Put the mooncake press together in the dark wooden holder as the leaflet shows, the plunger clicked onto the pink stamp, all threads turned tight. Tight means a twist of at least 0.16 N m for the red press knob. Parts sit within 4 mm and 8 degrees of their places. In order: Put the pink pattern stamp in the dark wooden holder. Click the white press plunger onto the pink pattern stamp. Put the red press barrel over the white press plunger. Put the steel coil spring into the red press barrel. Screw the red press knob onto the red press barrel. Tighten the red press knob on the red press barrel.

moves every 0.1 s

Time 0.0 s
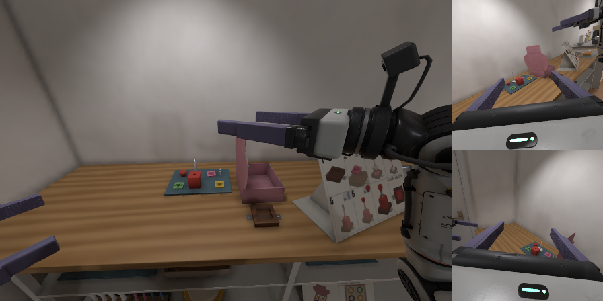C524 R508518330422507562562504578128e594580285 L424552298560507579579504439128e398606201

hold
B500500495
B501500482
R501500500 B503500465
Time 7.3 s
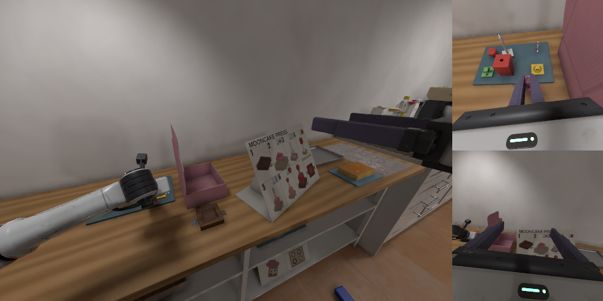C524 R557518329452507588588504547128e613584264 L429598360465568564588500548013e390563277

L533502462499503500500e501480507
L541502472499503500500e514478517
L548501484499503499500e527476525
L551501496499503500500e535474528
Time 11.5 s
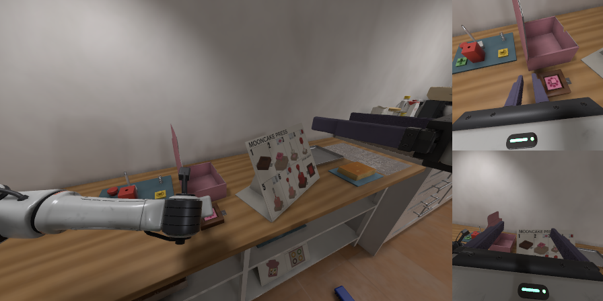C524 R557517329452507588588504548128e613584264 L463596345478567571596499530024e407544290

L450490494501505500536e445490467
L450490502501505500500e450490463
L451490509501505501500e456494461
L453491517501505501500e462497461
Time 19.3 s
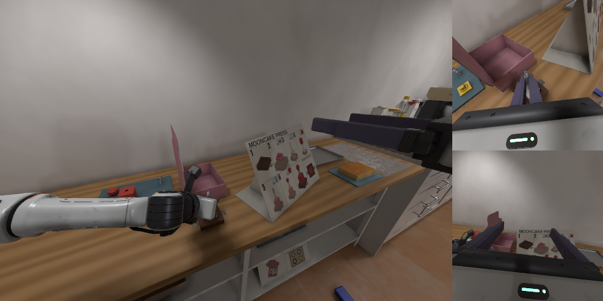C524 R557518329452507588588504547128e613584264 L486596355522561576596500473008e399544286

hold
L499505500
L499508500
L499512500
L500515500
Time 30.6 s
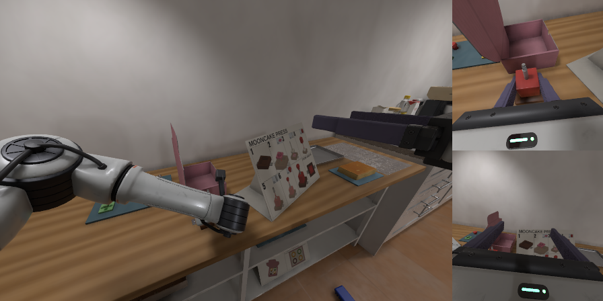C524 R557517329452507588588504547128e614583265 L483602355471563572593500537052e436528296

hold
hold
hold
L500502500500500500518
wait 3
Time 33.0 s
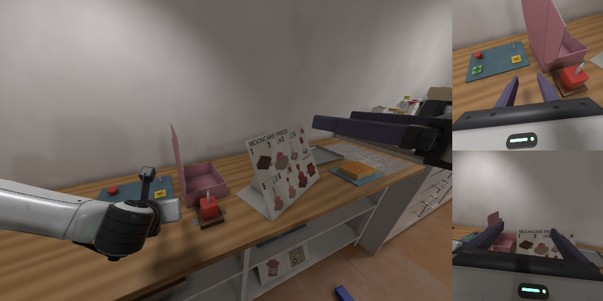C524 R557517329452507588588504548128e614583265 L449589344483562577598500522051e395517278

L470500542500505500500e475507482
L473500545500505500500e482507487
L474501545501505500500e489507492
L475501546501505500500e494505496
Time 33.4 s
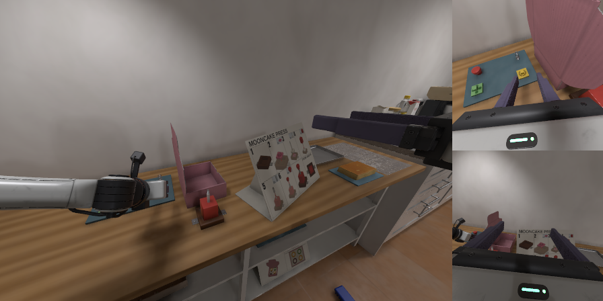C524 R557517329452507588588504547128e614583265 L438589361488561578599500515051e387520272

L475500546501505500500
L476500546501505500500e497512502
L476501546500505500500e500516506
L478504544500505500500e506512510
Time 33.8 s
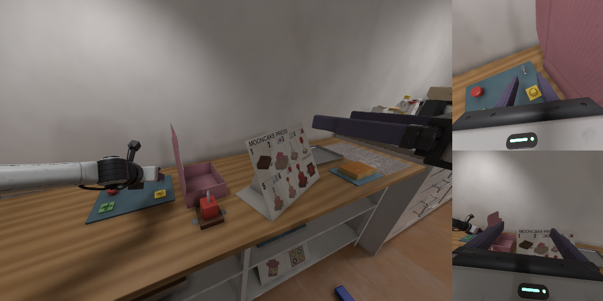C524 R557517329453507588588504547128e614583265 L426590384494561579600500507051e386525273

L483508539501504499500e511508513
L490511529501502499500e511510513
L497511518e510508511
L501508508e506504506
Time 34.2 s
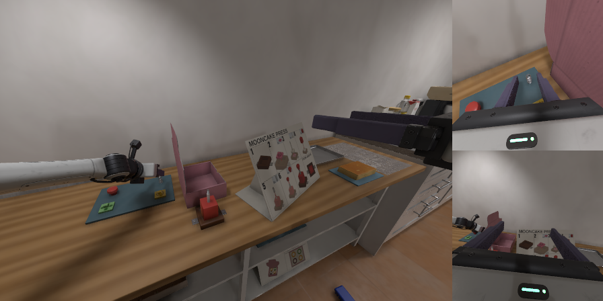C524 R557517329453507588588504547128e614583265 L422594395497561579600500504051e391528278

Le501504502
hold
hold
hold
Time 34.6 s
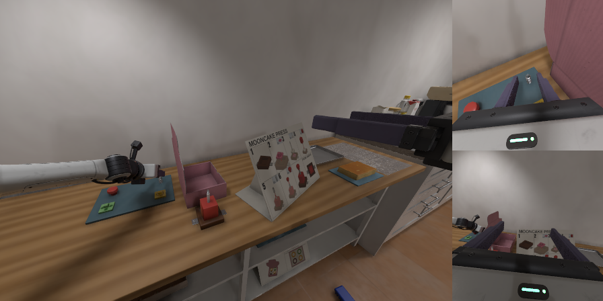C524 R557517329452507588588504547128e614583265 L422595396497561580600500504051e391529279

L500505505500500500484
L500511510
L500516513
L500518515
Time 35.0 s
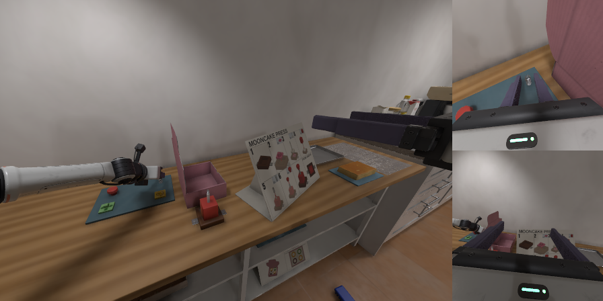C524 R557517329452507588588504547128e614583265 L422600400497561579600500504035e394532282

L500517514
L499513511
L499509508
L500506505
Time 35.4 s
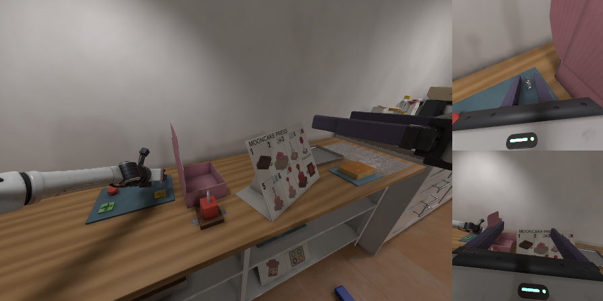C524 R557517329453507588588504547128e614583265 L421605404497561579600500504035e398537285

L500503502
hold
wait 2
L500500500500500500475
hold
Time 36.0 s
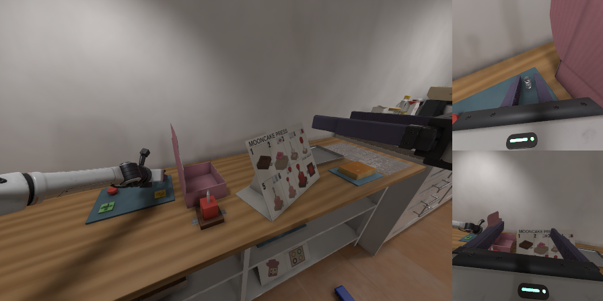C524 R557517329452507588588504547128e614583265 L422606405497561579600500504035e399538286

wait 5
L500500500500500500490
hold
hold
hold
hold
L500490500e501491500
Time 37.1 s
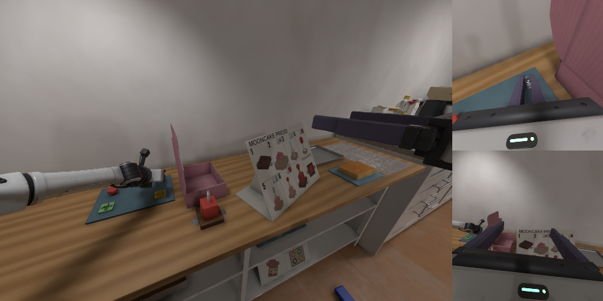C524 R557517329452507588588504547128e614583265 L422606405497561579600500504015e399538286

L501478499
L505469491
L510466481
L516467471
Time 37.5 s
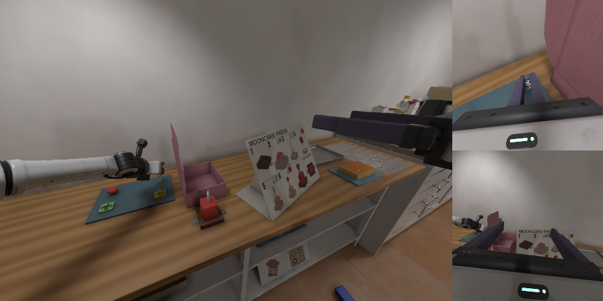C524 R557516329452507588588504547128e614583265 L424594401497560580600500504015e395529282

L521470463e484476481
L523475458e486478481
L523479456e487483482
L524483456e489487484
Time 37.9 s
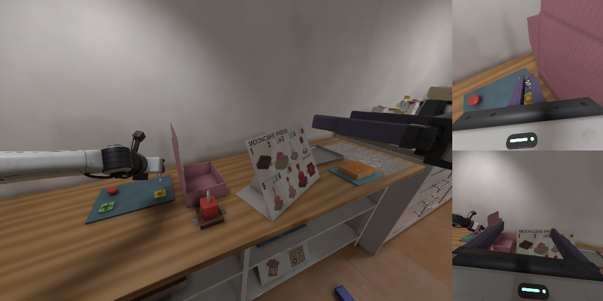C524 R557516329452507588588504547128e614583265 L433582383497560580600500504015e388520274

L525486455e492488487
L526489454e495489489
L526490453e498488491
L525491453
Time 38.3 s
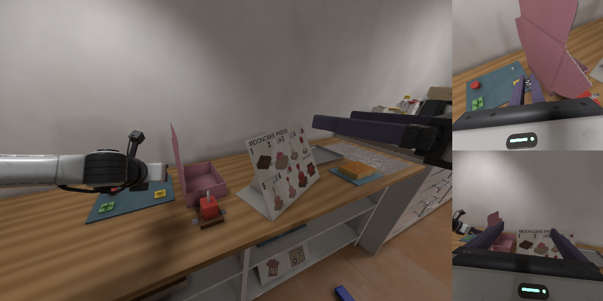C524 R557516329452507588588504547128e614583265 L443576365497560580600500504015e386515268

L526491453
L526491453e507486499
L526491453e511483501
L528491454e517482505
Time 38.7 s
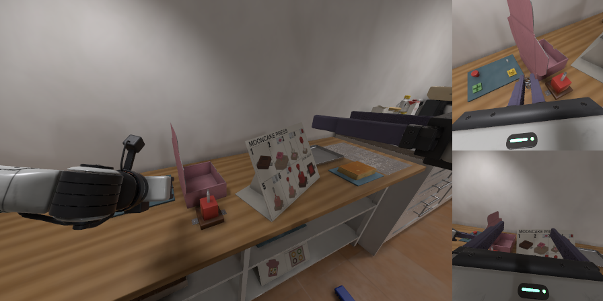C524 R557517329452507588588504547128e614583265 L455571341497560580600500504015e388510267

L531492460e525480510
L536496482e535483519
L541500507e542490526
L537504528e538500526
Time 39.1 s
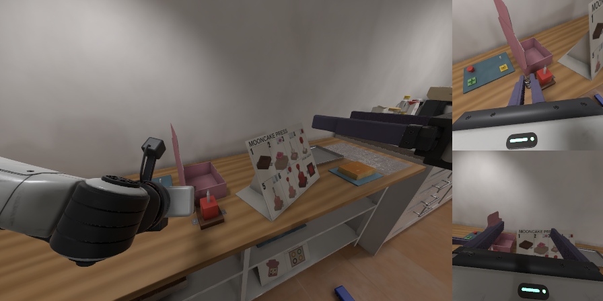C524 R557517329453507588588504547128e614583265 L471569333497561580600500504015e402503275

L530506541e530507522
L524508545e525511519
L521509542
L515510529
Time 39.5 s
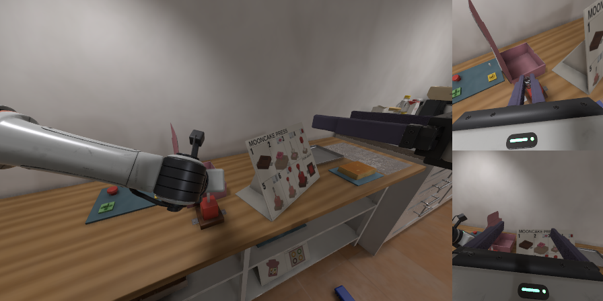C524 R557516329453507588588504547128e614582265 L481572349496561579600500504015e415507284

L508511516
L503507507
hold
hold
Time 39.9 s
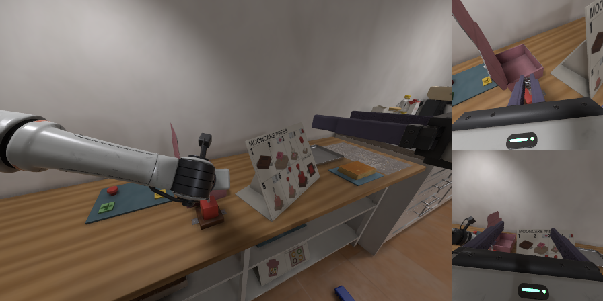C524 R557516329452507588588504547128e614582265 L485575355497561579600500504015e417509286

L500500500
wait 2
L500504500
L501510500500500501500
L501514500
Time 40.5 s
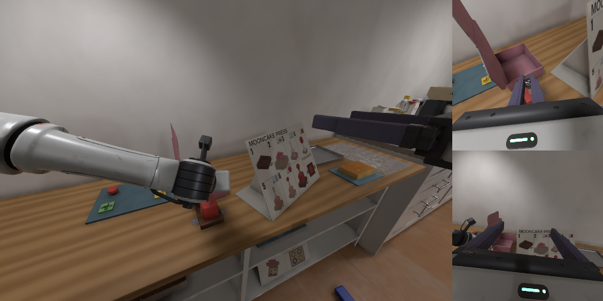C524 R557516329452507588588504547128e614583265 L485577355497561579600500504015e418510287

L500517501
L500518500
L500518500e503507504
L500515500e503505503
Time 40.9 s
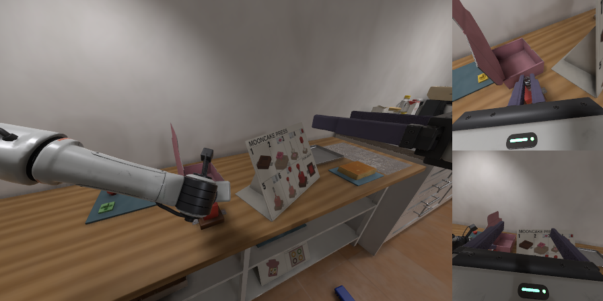C524 R557516329452507588588504547128e614582265 L485585356497561580600501504015e419514289

L500513499
L500510500
L500508500
L500504500
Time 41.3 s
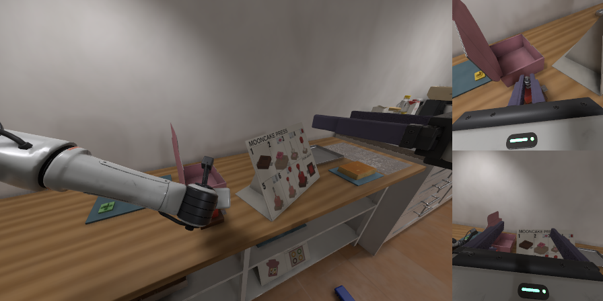C524 R557516329452507588588504547128e614582265 L485590356497561580600501504015e420517290

hold
hold
L500501500500500500533
hold
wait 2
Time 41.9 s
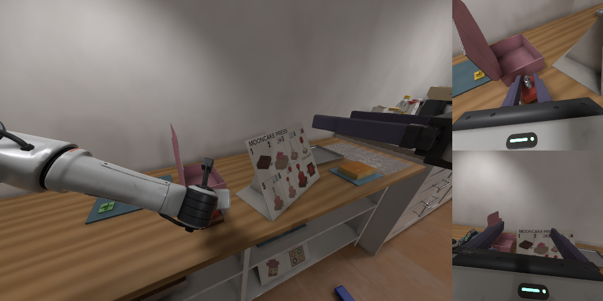C524 R557516329452507588588504547128e614582265 L485590355497560580600500504032e420517290

L500500500
hold
hold
hold
L500496492
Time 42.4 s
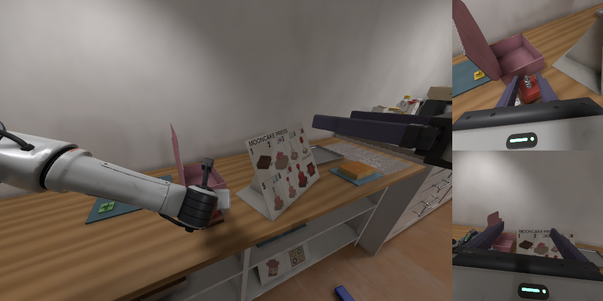C524 R557516329452507588588504547128e614582265 L485590355497560580600501504048e420517290

L500491482
L498487471499500500500e494486493
L494484463497500500500e489482489
L484486460493500500500e478484485
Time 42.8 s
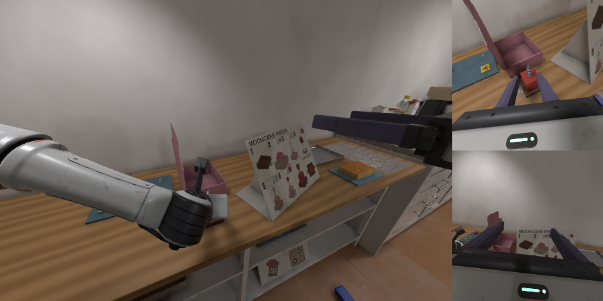C524 R557516329452507588588504547128e614583265 L483584341497563578600500503048e417512287

L473490463490500499522e467486479
L461496473487499499500
L454501483486499500500
L451505491487500500500
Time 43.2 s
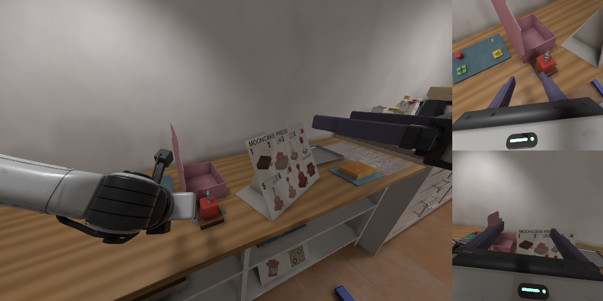C524 R557517329452507588588504548128e614583265 L465583331498576565600500504070e399509276

L449506496488500499500e455511466
L449506498488499499500e461512466
L449507499488499500500e468515469
L449507500489499500500e473515471
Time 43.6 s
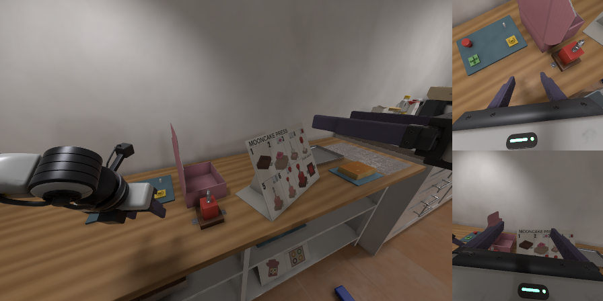C524 R557516329452507588588504548128e614583265 L445585330498586552600500504070e380515261

L449506499489500500500
L450506498489500500500
L450506498489499500500
L450506499489499500500
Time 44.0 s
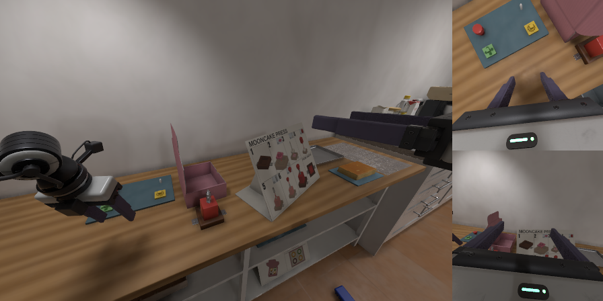C524 R557517329452507588588504547128e614583265 L422588329499593537600499505070e371522251

L450506499489500500500
L449505499489500501500e497503494
L449505499489500501500
L450505499489500500500
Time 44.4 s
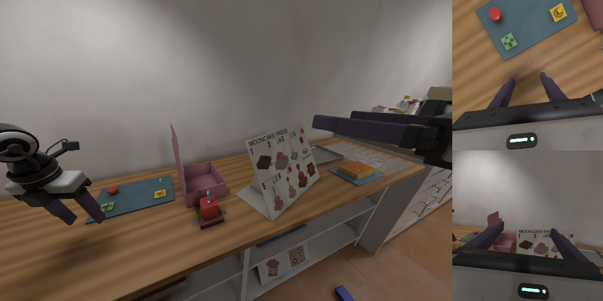C524 R557516329452507588588504547128e614583265 L397591329500598518600499505070e369525247

L450505498489499500500
L453504498490499501500
L458504499491500501500
L468503500493500501500
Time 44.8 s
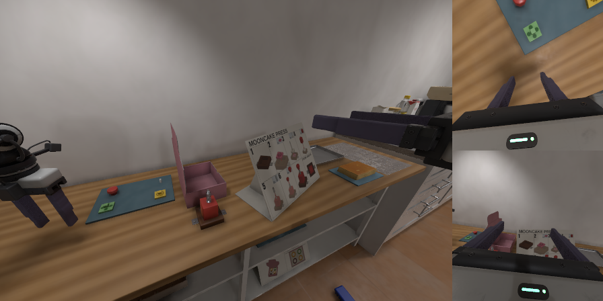C524 R557516329452507588588504547128e614583265 L377593328500600503600499505070e370526251

L480502500495500501500
L490501500
hold
hold
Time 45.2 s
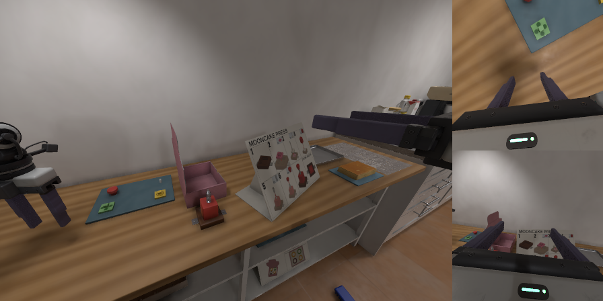C524 R557516329452507588588504547128e614583265 L373593328500600500600500505070e371526254

hold
B504500499
B516500497
B531500493
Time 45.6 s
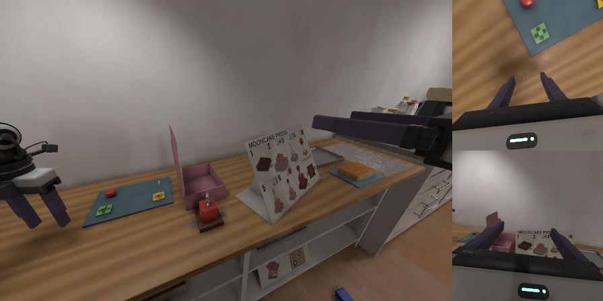C524 R557516329453507588588503547128e614583266 L373593329499600500600501505070e371526254

B544500490
B550499489
B550499489
B544500491
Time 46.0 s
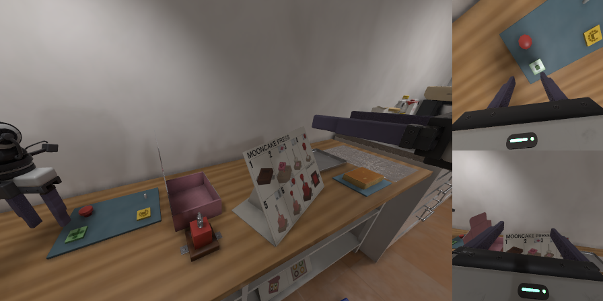C524 R557517329453507588588504547128e614582263 L373593328499600500600501505070e371526250

L500499499 B532500493
B516500496
hold
hold
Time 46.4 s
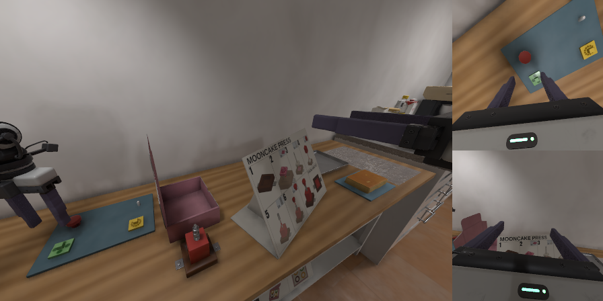C524 R557517329452507588588504547128e614583265 L373593328499600499600501505070e371526253

hold
hold
hold
hold
L499504509
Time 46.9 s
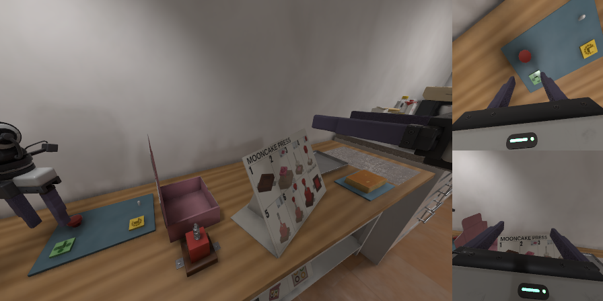C524 R557516329452507588588504547128e614583265 L373593328499600500600501505070e371526253

L499510519500500500486
L499516527
L498519530
L499522522
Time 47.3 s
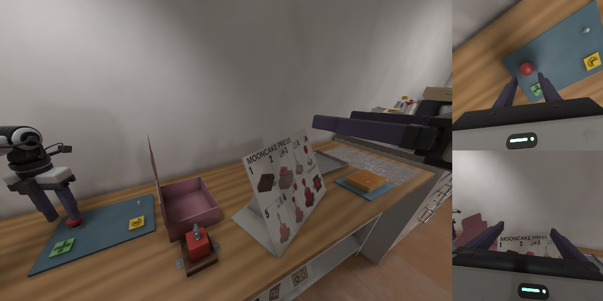C524 R557517329453507588588504547128e614583265 L373599339500600499600500505056e378528265

L499523511
L499518504501500500500
L500512501
hold
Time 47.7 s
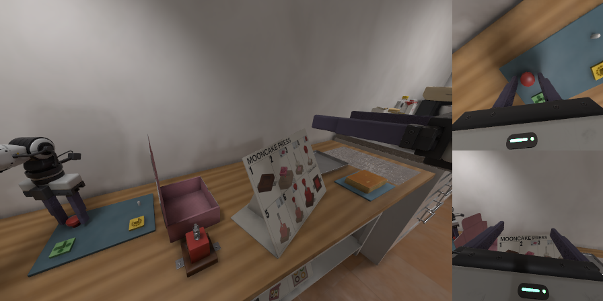C524 R557516329453507588588504547128e614583265 L373607342500600499600500505056e379532268

L500501500
hold
hold
L500500500500500500477
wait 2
